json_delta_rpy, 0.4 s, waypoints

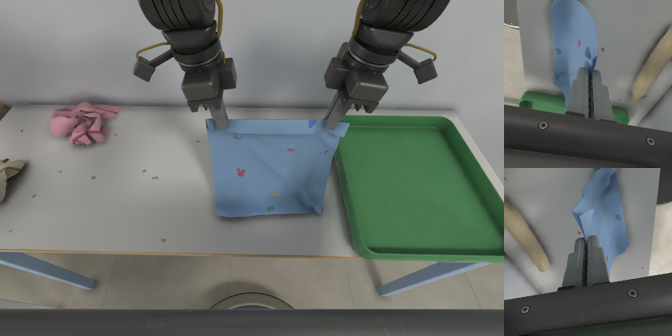R 458 -148 243, 0 16 -99, -100 2 0, 2. L 460 57 242, -1 -15 -99, 100 -2 0, 2. Base. Head 0 55. Camera 123 0 567, 57 0 -82, 0 -100 0

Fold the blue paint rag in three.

{"right": {"position": {"x": 43.9, "y": -0.7, "z": -32.2}, "rotation": {"roll": 2.5, "pitch": -0.6, "yaw": -0.1}, "grip": 0.03}, "left": {"position": {"x": 43.6, "y": -1.2, "z": -32.3}, "rotation": {"roll": -2.7, "pitch": -0.3, "yaw": 0.1}, "grip": 0.03}, "head": {"pan": 0.1, "tilt": 0.0}}
